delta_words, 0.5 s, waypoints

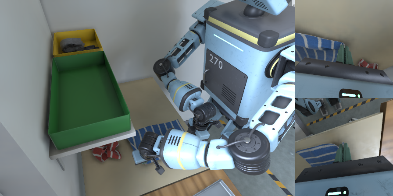R 238 733 525, -5 100 -2, 28 0 -96, 2. L -2 741 429, -10 96 25, -93 0 -37, 2. Base. Camera 1553, 1 65 76, 100 -1 0

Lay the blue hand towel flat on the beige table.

R right 3 down 6 near 7 tipaway 0 close 2 L right 2 down 6 near 7 tipaway 0 B500499500
